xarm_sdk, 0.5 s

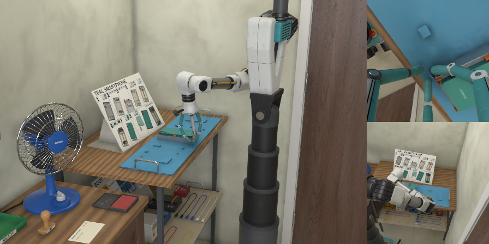R 379 -152 30, -4 -15 -99, 62 -78 9, 13, tips 0 -13 199, 11 7 199, -12 7 199. Base. Camera -507 1681 809, 43 -84 -32, -89 -46 1
arm.set_servo_cartesian([379.4, -151.8, 29.8, 174.9, 7.2, 37.8])
arm.set_gripper_position(65)
arm.move_thumb(0.0, -13.0, 199.1)
arm.move_index(11.0, 6.6, 199.0)
arm.move_middle(-11.6, 6.7, 199.2)
base.move(0.0, 0.0, 0.0)

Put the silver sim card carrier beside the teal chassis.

arm.set_servo_cartesian([379.4, -153.2, 29.7, 175.0, 7.2, 37.9])
arm.set_gripper_position(25)
arm.move_thumb(0.0, -9.1, 199.1)
arm.move_index(8.0, 4.6, 199.0)
arm.move_middle(-7.6, 4.7, 199.2)
base.move(-0.1, -0.1, 0.0)
